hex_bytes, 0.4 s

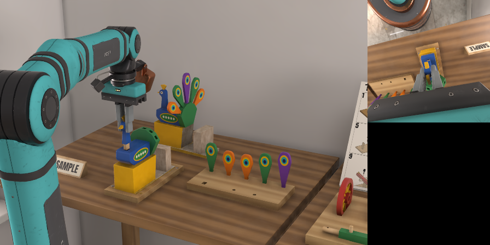R -162 551 1514, 0 100 0, -86 0 51, 13. Base. Camera 745, -1 34 94, 100 1 0

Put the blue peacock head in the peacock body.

8017FA8D7800800800FFF800800800
